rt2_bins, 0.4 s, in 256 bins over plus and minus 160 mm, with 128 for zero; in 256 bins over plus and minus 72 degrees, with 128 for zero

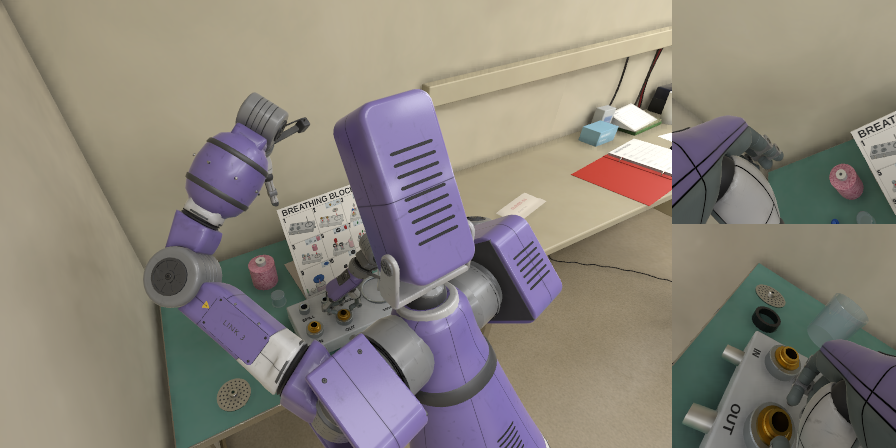R 369 -63 75, -1 -1 -100, 42 91 -2, 19, tips 17 23 107, 17 71 108, 6 44 73, -10 40 65. L 486 49 480, 0 0 -100, -100 0 0, 96, tips 15 12 123, 21 -106 124, 4 -106 125, -13 -107 122. Base. Camera -171 349 910, 63 -48 -61, -64 -76 -7

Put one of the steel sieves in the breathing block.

0 128 128 138 128 128 128 204 128 128 128 128 128 128 128 128 129 128 128 128 128 128 128 128 128 128 0 128 128 128 128 128 128 128 128 128 128 128 128 128 128 128
